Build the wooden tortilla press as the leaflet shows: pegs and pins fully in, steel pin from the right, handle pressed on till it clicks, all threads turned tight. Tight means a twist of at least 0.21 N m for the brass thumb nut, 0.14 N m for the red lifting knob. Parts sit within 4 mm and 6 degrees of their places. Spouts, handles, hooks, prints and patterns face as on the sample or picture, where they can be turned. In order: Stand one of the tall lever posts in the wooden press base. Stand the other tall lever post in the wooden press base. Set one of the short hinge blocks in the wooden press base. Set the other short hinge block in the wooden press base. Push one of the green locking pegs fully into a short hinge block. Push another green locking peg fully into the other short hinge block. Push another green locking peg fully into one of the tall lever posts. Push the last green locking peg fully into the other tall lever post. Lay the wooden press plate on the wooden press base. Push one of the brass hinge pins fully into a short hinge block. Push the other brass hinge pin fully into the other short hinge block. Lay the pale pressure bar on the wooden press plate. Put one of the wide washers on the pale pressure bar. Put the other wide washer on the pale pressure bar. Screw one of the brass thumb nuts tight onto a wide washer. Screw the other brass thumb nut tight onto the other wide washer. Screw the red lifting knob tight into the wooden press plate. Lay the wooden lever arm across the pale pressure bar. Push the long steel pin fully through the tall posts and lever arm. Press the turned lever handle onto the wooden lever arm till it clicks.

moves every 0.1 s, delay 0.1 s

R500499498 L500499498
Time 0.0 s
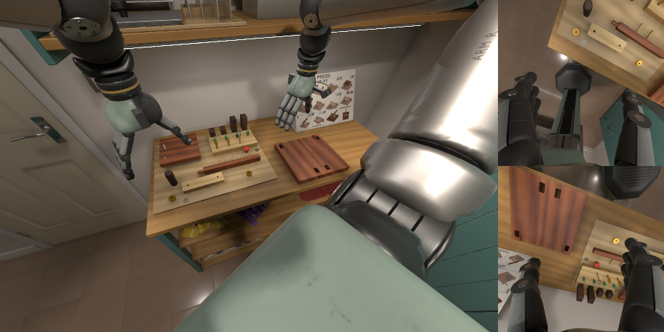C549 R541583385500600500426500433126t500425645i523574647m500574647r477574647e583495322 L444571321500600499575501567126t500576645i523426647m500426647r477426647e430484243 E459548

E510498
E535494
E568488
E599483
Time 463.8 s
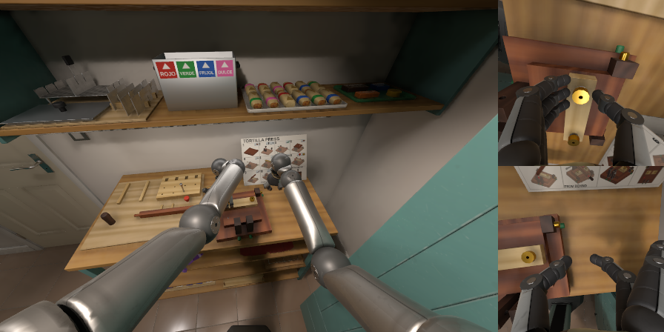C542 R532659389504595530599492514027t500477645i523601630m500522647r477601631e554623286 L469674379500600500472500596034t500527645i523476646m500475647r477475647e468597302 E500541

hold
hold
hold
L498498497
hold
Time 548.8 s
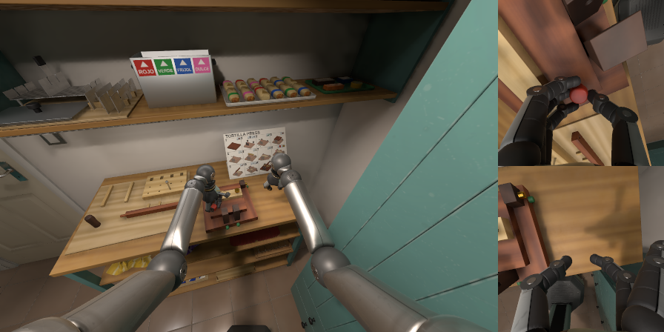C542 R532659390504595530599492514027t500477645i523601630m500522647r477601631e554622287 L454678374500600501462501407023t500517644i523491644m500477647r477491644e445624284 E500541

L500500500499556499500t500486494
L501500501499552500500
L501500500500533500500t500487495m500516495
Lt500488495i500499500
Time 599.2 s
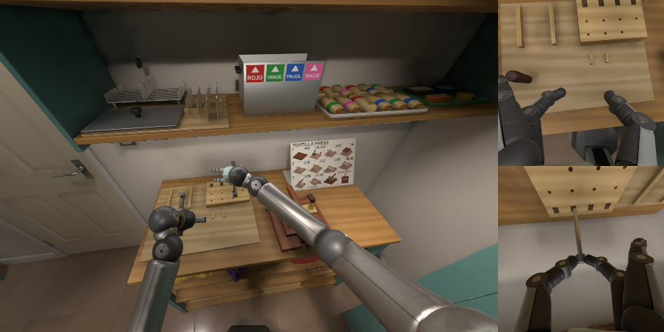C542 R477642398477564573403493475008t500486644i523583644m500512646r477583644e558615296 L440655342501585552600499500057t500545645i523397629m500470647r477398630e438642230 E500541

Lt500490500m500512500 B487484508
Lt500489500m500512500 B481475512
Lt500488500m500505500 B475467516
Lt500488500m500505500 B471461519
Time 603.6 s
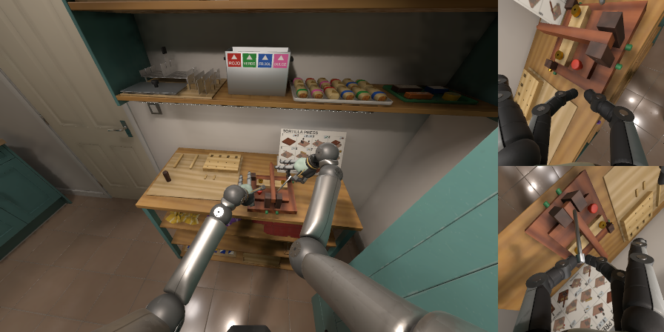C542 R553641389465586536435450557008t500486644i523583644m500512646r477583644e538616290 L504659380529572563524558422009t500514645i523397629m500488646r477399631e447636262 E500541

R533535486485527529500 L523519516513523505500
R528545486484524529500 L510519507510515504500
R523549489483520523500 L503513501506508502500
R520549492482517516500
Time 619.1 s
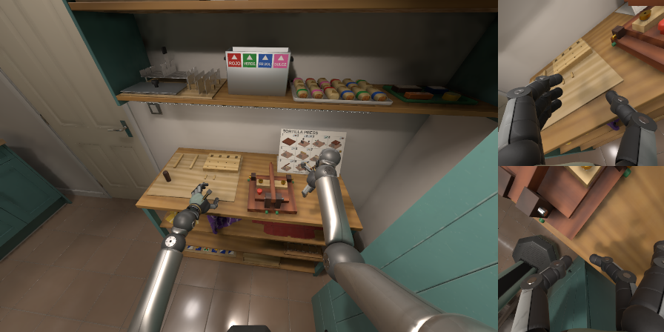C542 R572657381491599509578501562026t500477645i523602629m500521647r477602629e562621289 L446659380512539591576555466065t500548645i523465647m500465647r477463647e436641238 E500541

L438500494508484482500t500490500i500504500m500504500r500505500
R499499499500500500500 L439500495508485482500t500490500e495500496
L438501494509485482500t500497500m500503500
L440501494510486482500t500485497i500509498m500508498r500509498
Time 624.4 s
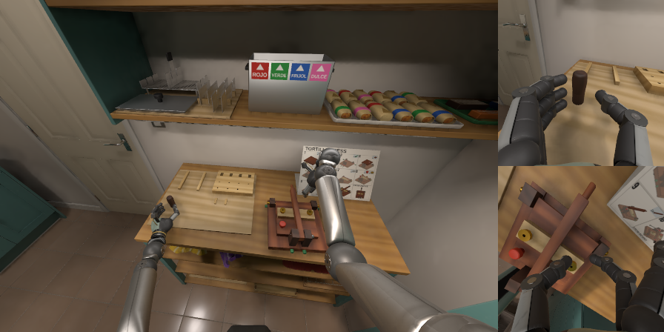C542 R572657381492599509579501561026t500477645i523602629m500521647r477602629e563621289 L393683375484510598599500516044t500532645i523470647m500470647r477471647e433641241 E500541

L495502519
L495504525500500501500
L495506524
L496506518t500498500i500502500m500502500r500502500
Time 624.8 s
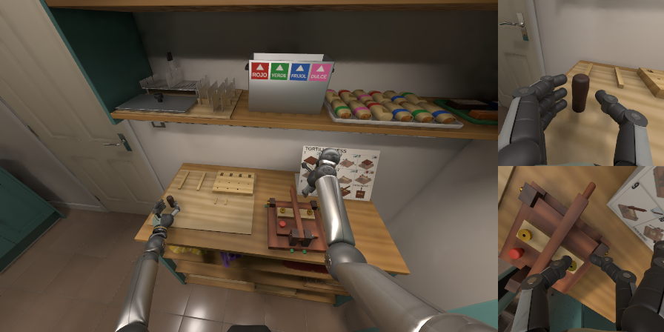C542 R572657381492599509579501561026t500477645i523602629m500521647r477602629e563621289 L391684383484510598599500516044t500532645i523470647m500470647r477471647e430639250 E500541

L499505510t500495500i500505500m500505500r500506500
L500503504t500491500i500508500m500509500r500509500
Lt500489500i500510500m500511500r500506500
L500499499t500495500i500505500m500505500r500506500
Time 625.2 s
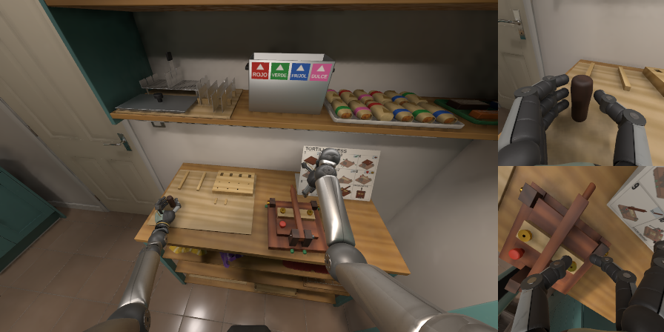C542 R572657380492599509579501561026t500477645i523602629m500521647r477602629e564621289 L390687388484510598599501516036t500528645i523474647m500475647r477475647e427636257 E500541

Lt500500499i500505500m500501500r500505500
Lt500486495i500506498m500508497r500507498
Lt500472488i500513495m500516494r500512495
Lt500463480i500518493m500521492r500518492
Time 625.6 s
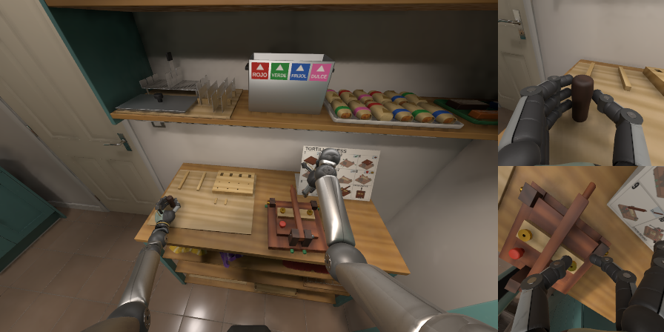C542 R572657381492599509579501561026t500477645i523602629m500521647r477602629e563621289 L390687388484510598599501516029t500525645i523480647m500478647r477481647e427636258 E500541

hold
Lt500465481i500518493m500521492r500518493
Lt500466482
Li500519493m500522492
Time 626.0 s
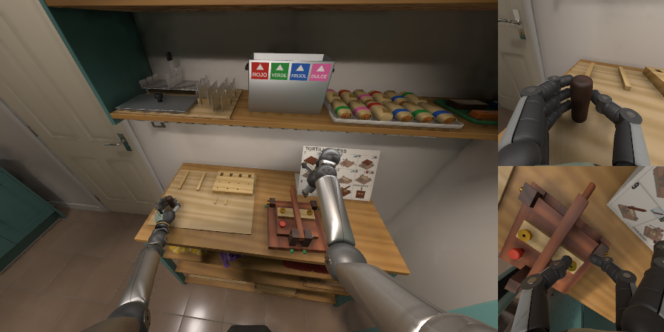C542 R572657381492599509579501561026t500477645i523602629m500521647r477602629e563621289 L390687388484510598599501516026t500522644i523480646m500479646r477481646e427636258 E500541

R499499498t500499500m500501500 L500498499
R493499493t500496500m500505500 L500496499
R486499485501501501500t500494500m500507500 L500492499
R474500474 L501485499
R464500465502501501500 L501479498
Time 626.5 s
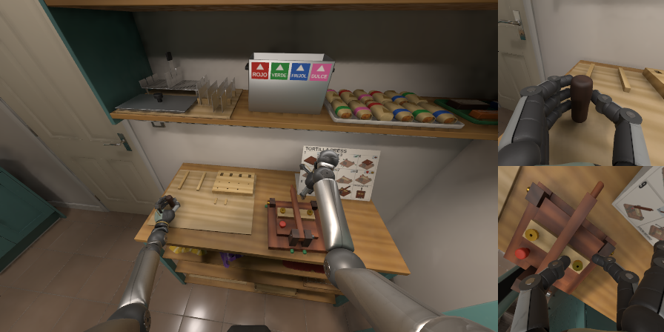C542 R568657376492599510580501560035t500473645i523602629m500526647r477602629e563623286 L390685388484510598599501516026t500522644i523480646m500479647r477481646e428637257 E500541

R458500459502502501500 L500476498
R456500458502502502500 L500476499
R455501458502502502500 L501481500
R456501459502502502500 L501487500
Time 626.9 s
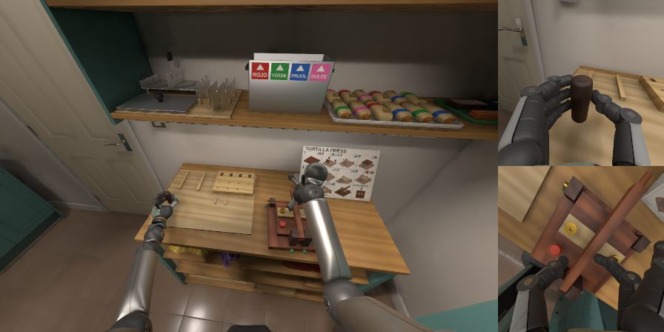C542 R550658360491599514581500558039t500471645i523602629m500528647r477602629e560633271 L390676389484510598599501516026t500522644i523480646m500479647r477481646e430638253 E500541

R457501459502502502500
R456500457502502502500 L500497499
R456500457502502502500
R456500458502502502500
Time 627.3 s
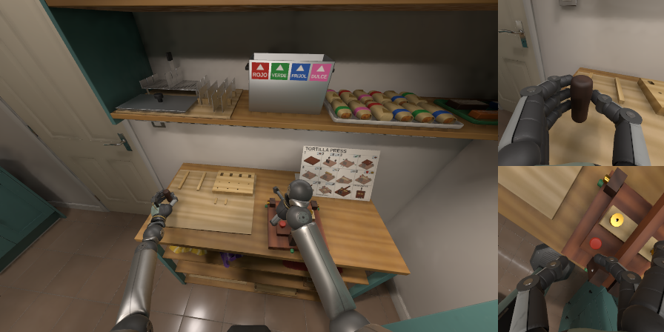C542 R531658342489598518583499556039t500471645i523602629m500528647r477602629e561638256 L390674389484510598599501516026t500522644i523480646m500479647r477481646e431639252 E500541

R457500459502502502500
R458500459502501502500
R457501458502501502500
R456500458502502502500
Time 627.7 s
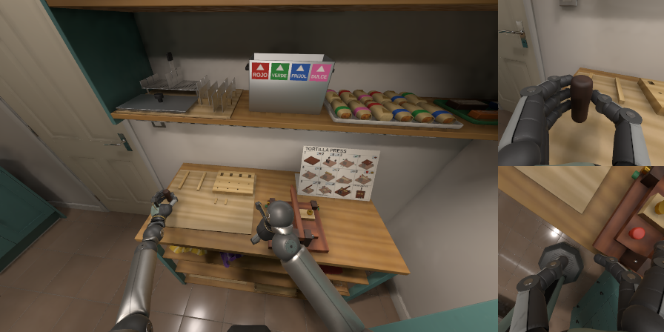C542 R512658324487597522585499553039t500471645i523602629m500528647r477602629e566640248 L390674389484510598599501516026t500522644i523480646m500479647r477481646e431639252 E500541

R457500459502502502500
R456500458502502502500
R458500459501502502500
R461499463501501502500
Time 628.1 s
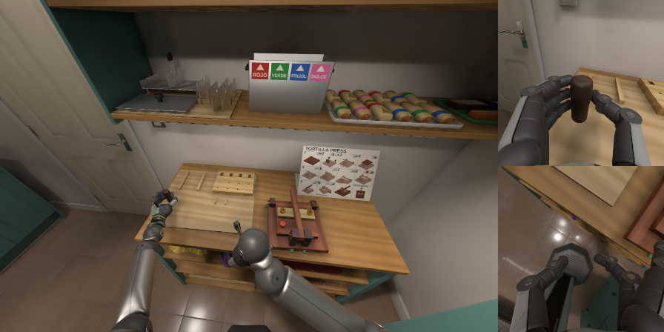C542 R493659306486596525586499550039t500471645i523602629m500528647r477602629e572639251 L390674389484510598599501516026t500522644i523480646m500479647r477481646e431639253 E500541

R470499472501501502500
R481499482
R491499491
hold
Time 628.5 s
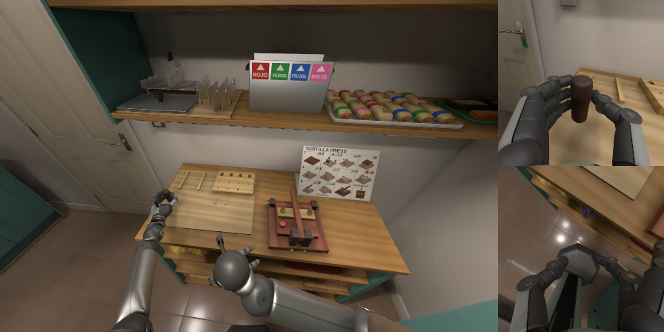C542 R481659296485595527587500549039t500471645i523602629m500528647r477602629e570638258 L390674389484510598599501516026t500522644i523480646m500479647r477481646e431639252 E500541

hold
hold
R501500499501500500500
hold
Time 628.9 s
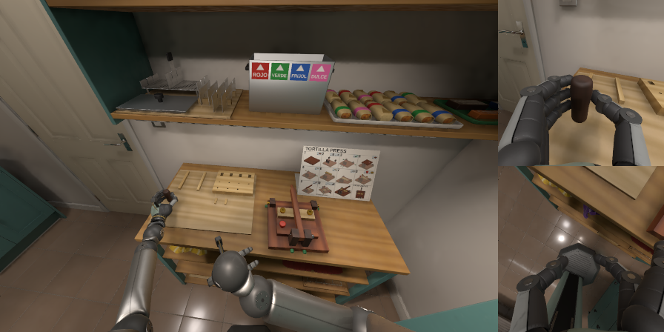C542 R481659296485595526587500549039t500471645i523602629m500528647r477602629e569638258 L390674389484510598599501516026t500522644i523480646m500479647r477481646e431639252 E500541

B502499497
B506497488
R502499500 B512494474
B517491460
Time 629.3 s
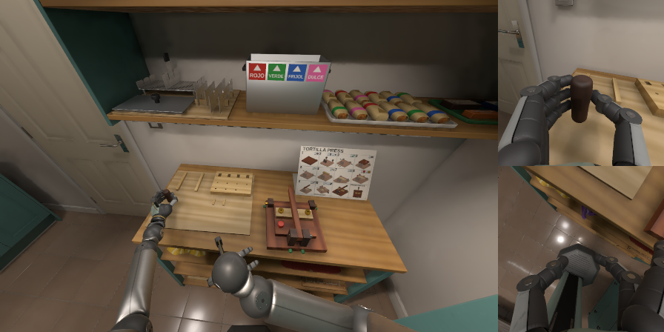C542 R481659296485595527587499549039t500471645i523602629m500528647r477602629e569638259 L390674389484510598599500516026t500522644i523480646m500479647r477481646e431639252 E500541

B523488448
B527486438
B530484431
B532483427
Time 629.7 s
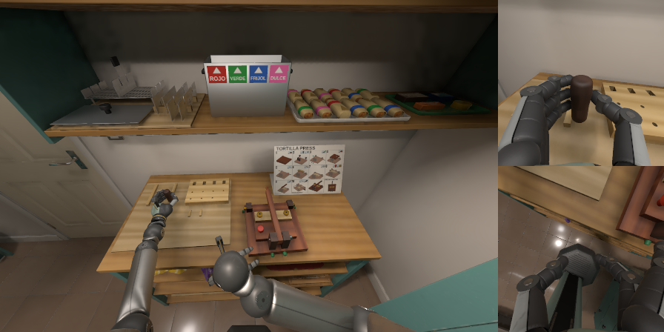C542 R481659296485595527587500549039t500471645i523602629m500528647r477602629e568638258 L391674389484510598599501516026t500522644i523480646m500479647r477481646e430639249 E500541

B533482425
B532482426
B530483429
B528485435
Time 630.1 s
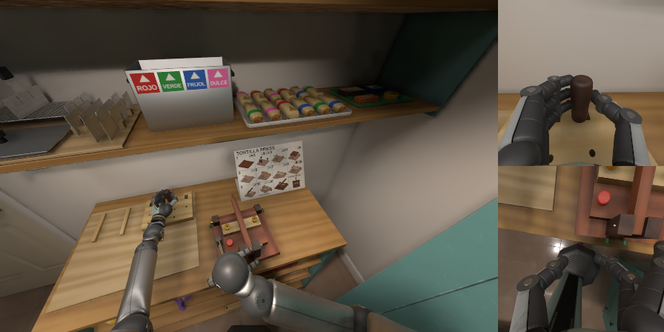C542 R481659296485595527587500549039t500471645i523602629m500528647r477602629e568637258 L390674389484510598599501516026t500522644i523480646m500479647r477481646e429639248 E500541

B525487443
B520490455
B514493468
B508496481
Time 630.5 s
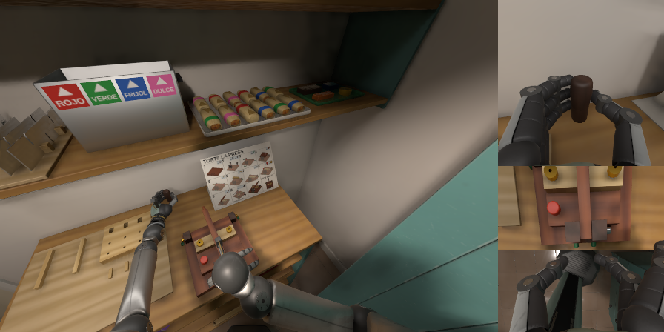C542 R481659295485595527587500549039t500471645i523602629m500528647r477602629e568637257 L390674388483510598599501517026t500522644i523480646m500479647r477481646e430639249 E500541

hold
hold
Lt500467483i500520492m500522491
hold
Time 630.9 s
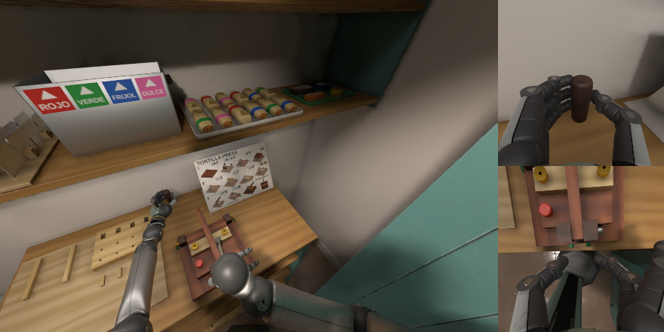C542 R481659296485595527587500549039t500471645i523602629m500528647r477602629e569637259 L390674389483510598599501517026t500522644i523480646m500479647r477481646e431639252 E500541

hold
hold
hold
hold
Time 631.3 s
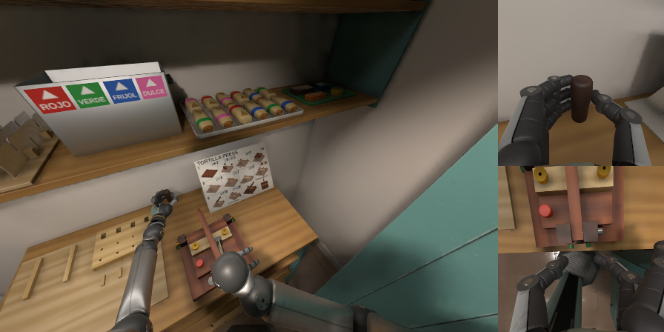C542 R481659296485595527587500549039t500471645i523602629m500528647r477602629e569637258 L390674389484510598599501516026t500522644i523480646m500479646r477481646e431639252 E500541

hold
hold
R500509498 L502491501499501498500
R499519497 L504481502497502496500
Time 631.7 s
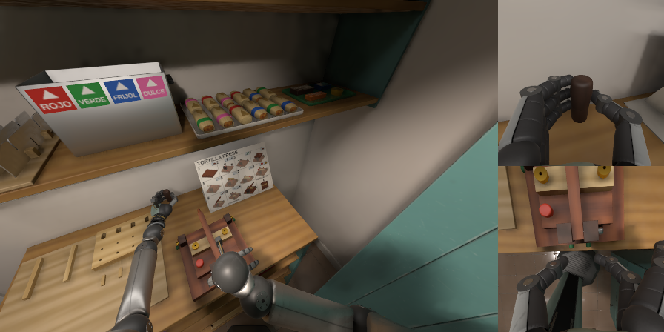C542 R481659296485595527587500549039t500471645i523602629m500528647r477602629e569637258 L390674389484511598599500516026t500522644i523480646m500479646r477481646e431639253 E500541

R499523496500499501500 L508469502490504492500
R500521497 L512460501484505488500
R501512498 L515457499481502490500
L520461498480498493500
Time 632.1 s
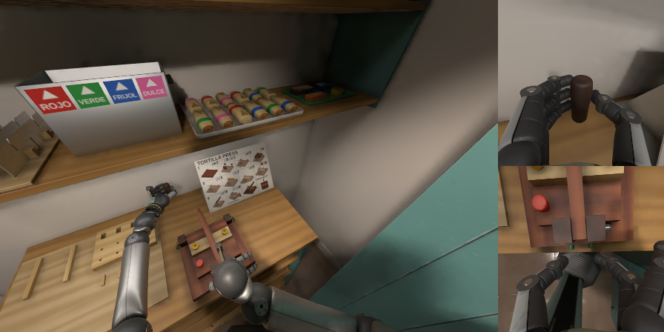C542 R480669295484595527587500550039t500471645i523602629m500528647r477602629e571638254 L394660390492529595599489512026t500522644i523480646m500479646r477481646e431639251 E500541

R501500499 L528472496479494496500
L534483494478491498500
L540492492476492495500e506495517
L543498490474494490500e501491526
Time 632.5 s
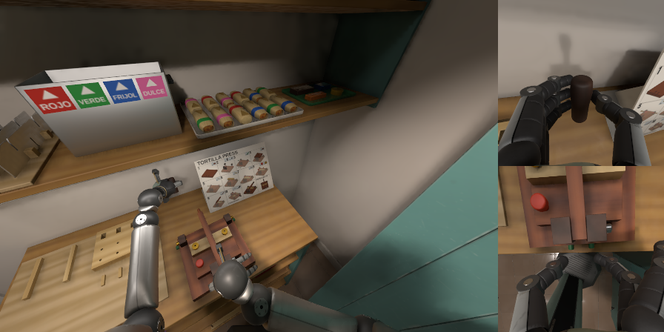C542 R480669295484595527587500550039t500471645i523602629m500528647r477602629e571638254 L406651388486557581596488525026t500522644i523480646m500479646r477481646e437638255 E500541

L538507490470497485500e512486539
L534516491467500481500
L529526493464502480500
L524534494464502481500
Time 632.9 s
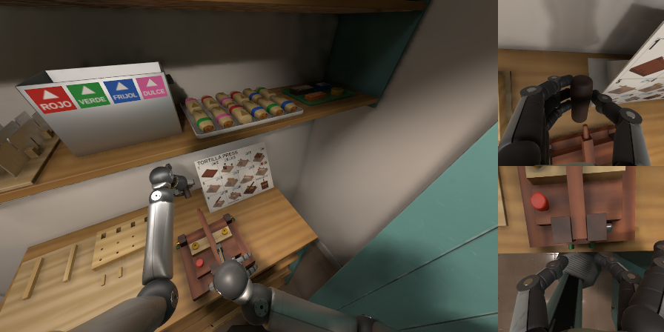C542 R480669295484595527587500550039t500471645i523602629m500528647r477602629e571638254 L421656384502588548591479535026t500522644i523480646m500479646r477481646e442633270 E500541

R500499499 L518537496468500486500
L513534497474498492500
L506525497481498496500
L502515498488498498500
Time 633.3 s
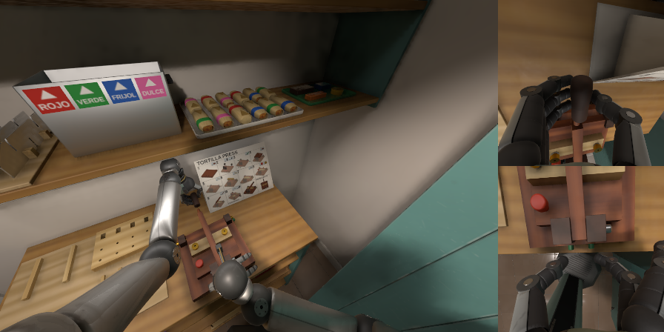C542 R480669295484595527586500550039t500471645i523602629m500528647r477602629e571638253 L429672382519598506587480546026t500522644i523480646m500479646r477481646e441620289 E500541

L501507498494499499500
hold
hold
hold
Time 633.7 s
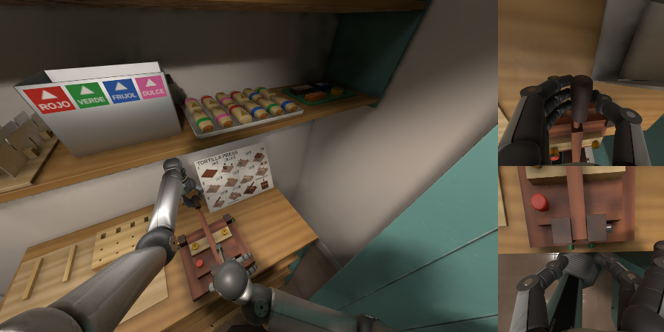C542 R480669295484595527586500550039t500471645i523602629m500528647r477602629e571638254 L429675382521598498586483548026t500522644i523480646m500479646r477481646e438614295 E500541

R500505500 L499500497
R499510502 L498502495500499500500
R497511504
R497509505 L500499498
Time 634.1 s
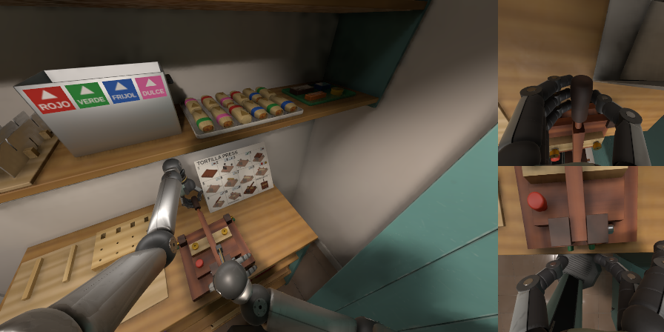C542 R480672296484595527586500550039t500471645i523602629m500528647r477602629e571639252 L428676381521598498586483549026t500522644i523480646m500479646r477481646e438615294 E500541

R497505504500499500500
R498501503
hold
hold
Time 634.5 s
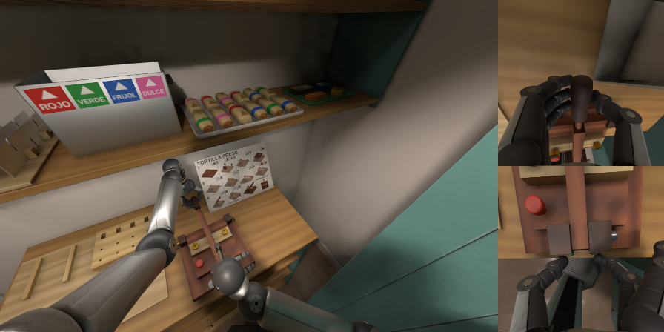C542 R478674298484595526586500551039t500471645i523602629m500528647r477602629e569639251 L428676381521598498586483549026t500522644i523480646m500479646r477481646e438615294 E500541

hold
L501499498
L502499496
L503498494500499500500
L504498494
L504499494
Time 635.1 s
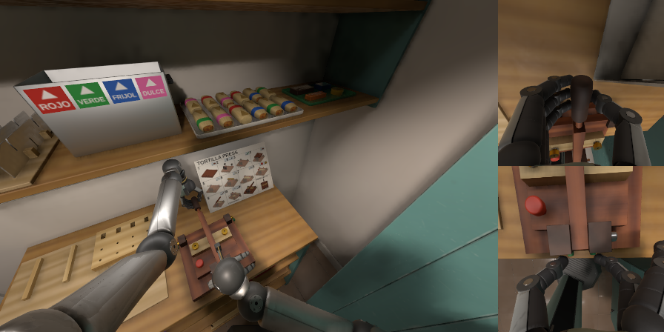C542 R478674298484595526586500551039t500471645i523602629m500528647r477602629e569639251 L429676380521598498585482549026t500522644i523480646m500479646r477481646e439616293 E500541

L503499494
L503498495
L503499494
L503499494t500467484i500520491m500523491
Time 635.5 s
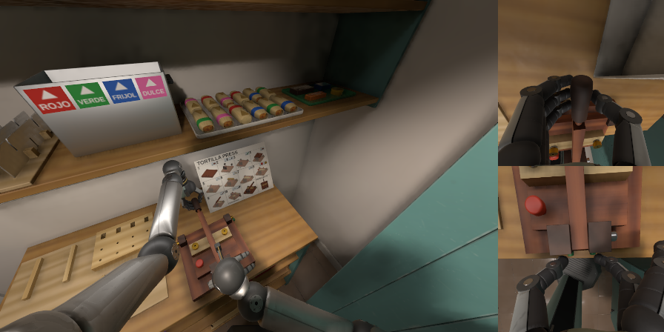C542 R478674298484595526586500551039t500471645i523602629m500528647r477602629e568639251 L430676378521598498585482550026t500522644i523480646m500479646r477481646e440618291 E500541

L503499494
L503498496
L502499497
hold
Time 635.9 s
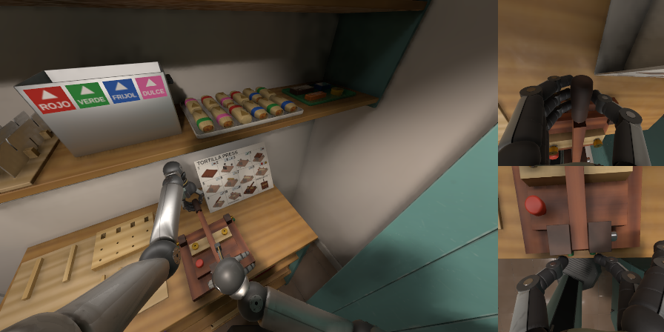C542 R478674298484595526586500551039t500471645i523602629m500528647r477602629e568639251 L431675376521598498585482550026t500522644i523481646m500479646r477481646e441620289 E500541

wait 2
Lt500476490i500514495m500516494r500513496
Lt500493498i500504499m500505499r500504499
Lt500501500i500499500m500499500r500499500
hold
Lm500499500r500499500
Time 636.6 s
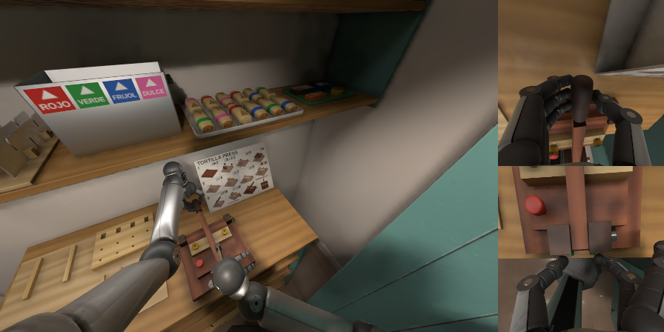C542 R478674298484595526586500551039t500471645i523602629m500528647r477602629e568639251 L431676376521598498585483550028t500524645i523480646m500478647r477480646e441620289 E500541

Lt500500499i500499500r500499500
Lt500502500i500497500m500497500r500497500
Lt500504500i500496500m500496500r500496500
hold
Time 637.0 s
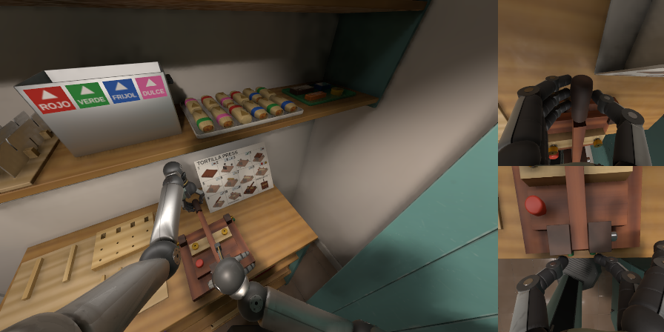C542 R478674298484595526586500551039t500471645i523602629m500528647r477602629e568639251 L431676376521598498585483550033t500526644i523477646m500476647r477478647e441620289 E500541

Lt500502500r500496500
Li500498500
Lt500501500
hold
hold
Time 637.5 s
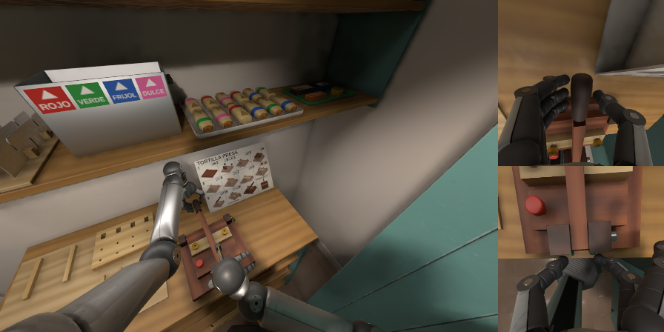C542 R478674298484595526586500551039t500471645i523602629m500528647r477602629e568639251 L431676376521598498585483550038t500528644i523474646m500473647r477473647e441620289 E500541

L500500501
L498501505
L496501507t500499501i500501501m500503500r500502500
L496501507t500496501i500504501m500506500r500505500
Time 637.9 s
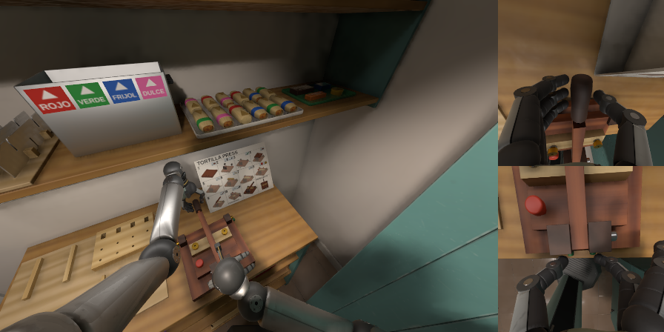C542 R478674298484595526586500551039t500471645i523602629m500528647r477602629e568639251 L431676377521598498585483550038t500529644i523473646m500473647r477473647e440619290 E500541

L497501505i500505500
Lt500495500i500506500m500506500r500505500
Lt500499500i500506500m500501500r500505500
Li500506500r500505500
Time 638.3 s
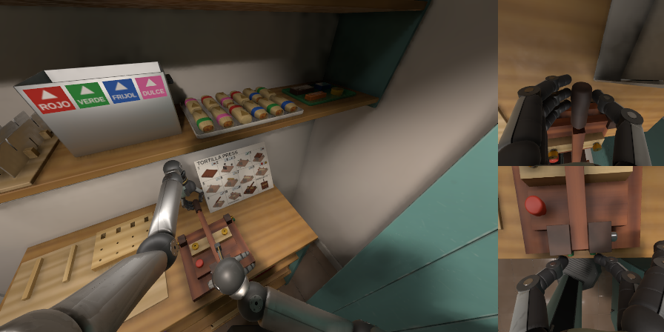C542 R478674298484595526586500551039t500471645i523602629m500528647r477602629e569639251 L429677380521598498585483550031t500526645i523478647m500477647r477478647e439616293 E500541

Li500506500r500500499
Li500506499r500499499
Li500506500
Li500505500
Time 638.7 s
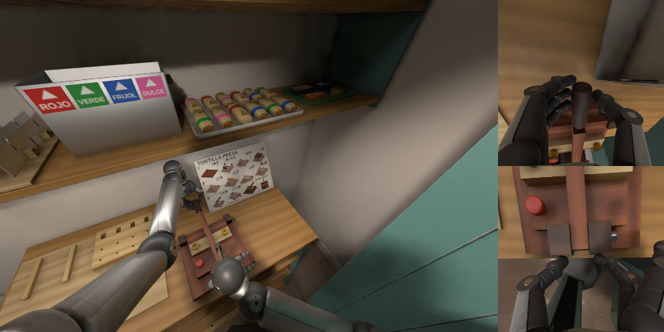C542 R478674298484595526586500551039t500471645i523602629m500528647r477602629e569639251 L429677380521598498585483550032t500526645i523485647m500477647r477478646e439616293 E500541

Li500505500
Li500506499r500499500
Li500506499
Li500506499
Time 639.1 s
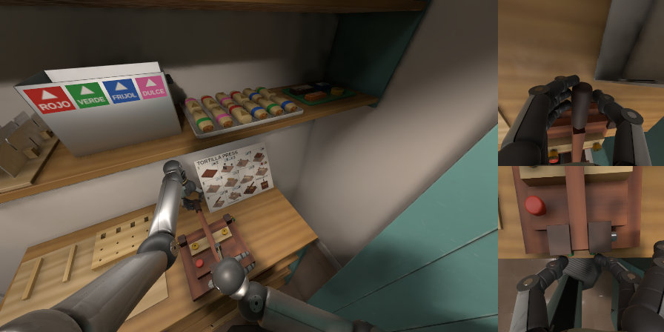C542 R478674298484595526586500551039t500471645i523602629m500528647r477602629e569639251 L429677380521598498585483550032t500526645i523489647m500477647r477478646e439616293 E500541

Lt500498499i500501499m500502499
Lt500493498i500503499m500504499r500502500
Lt500488496i500504498m500507498r500505499
Lt500486496i500507497m500508498r500506499
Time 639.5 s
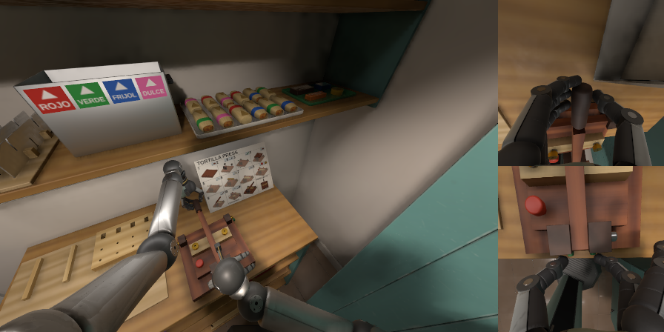C542 R478674298484595526586500551039t500471645i523602629m500528647r477602629e569639251 L429677380521598498585483550030t500526645i523492647m500478647r477477646e439616293 E500541

Lt500492497i500503498m500507498r500504499
Lt500492498i500501500m500508498
Li500498501r500505499
L500499499
hold
R500500500 L501499498
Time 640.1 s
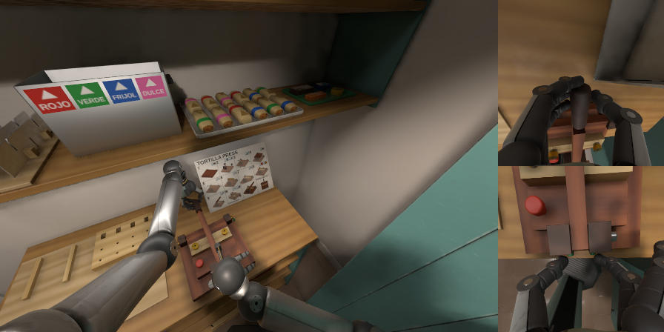C542 R478674298484595526586500551039t500471645i523602629m500528647r477602629e569639251 L429677380521598498585483550028t500523644i523495645m500478647r477478646e439616293 E500541

R499500502 L502498496
R498499504 L504498494
R497499505 L505499493
R497500504 L505499492
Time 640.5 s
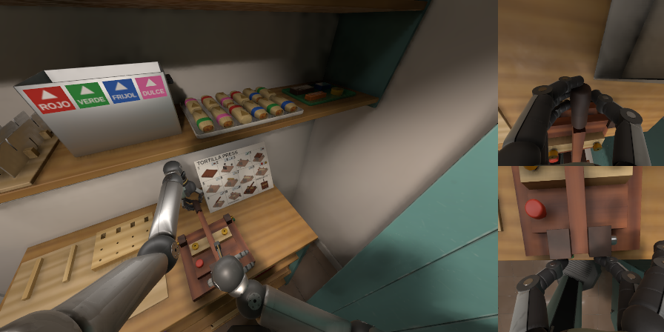C542 R478674299484595526586500551040t500471645i523602629m500528647r477602629e567639251 L430677378521598499585482550028t500523644i523495645m500478647r477478646e440618291 E500541

R497500506501501500500t500499500 L504500493t500491497m500509497
R497500507 L503500495t500490497i500501500m500510497r500506498
R496500508t500499500 L502501496t500489497r500507498
R495500509m500499500 L503501495
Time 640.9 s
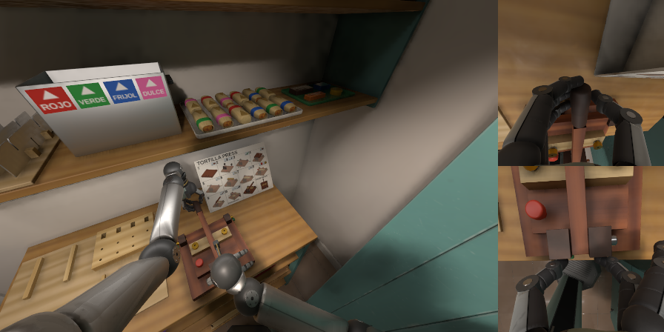C542 R477674300485595526586500551040t500471645i523602629m500528647r477602629e565640252 L430676377521598499585482550028t500523644i523495645m500478647r477478646e440619291 E500541

R495500510 L504501495
Rt500499500m500499500 L504501494499501500500m500511497
R495500510
L504502494
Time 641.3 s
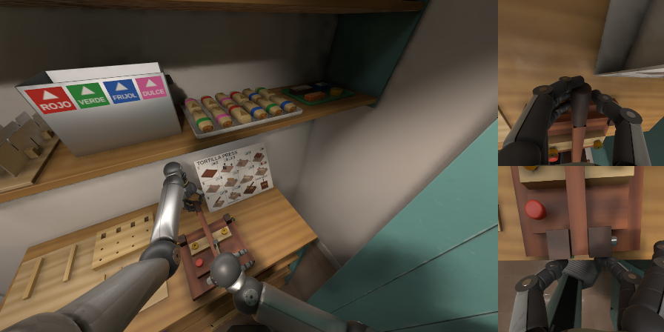C542 R477674300485596525586500551040t500470644i523602629m500528646r477602629e564640252 L430676377520598500585483549028t500523645i523495645m500478647r477479646e440620290 E500541

Rm500499500 Lt500488496i500503499m500508498r500505499
R494500511
hold
Rt500500501 L504503493
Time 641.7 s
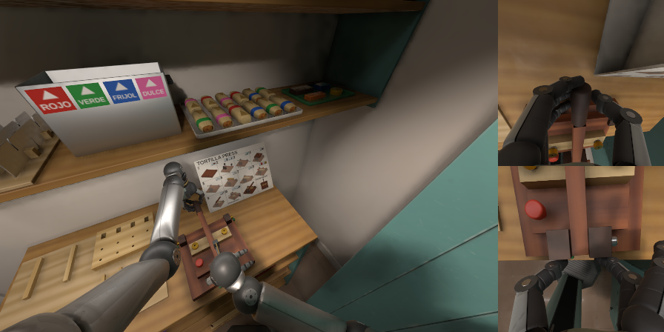C542 R477674300486596525586500551040t500470644i523602629m500529646r477602629e564640252 L430676377520598500585483549028t500523645i523496645m500478647r477478647e440620290 E500541

hold
Rm500498501 L504503494
Rt500499502
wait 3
R496500508 L503503496
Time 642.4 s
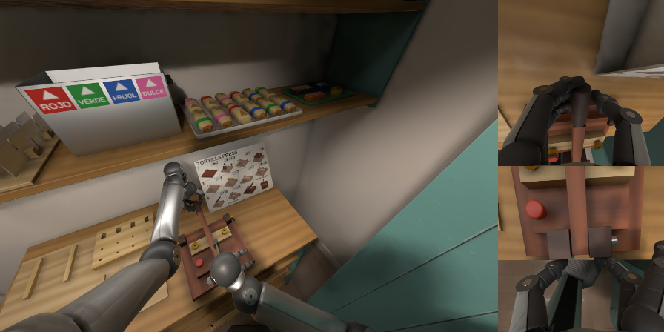C542 R477674300485596524586500551040t500471645i523602629m500529647r477602629e564640251 L430676377520598500585483549028t500523645i523496645m500478647r477478647e440620290 E500541

R498500505m500497500 L501503497
R499501503 L500502499
R500501500 L500502500
R500501500 L499502500
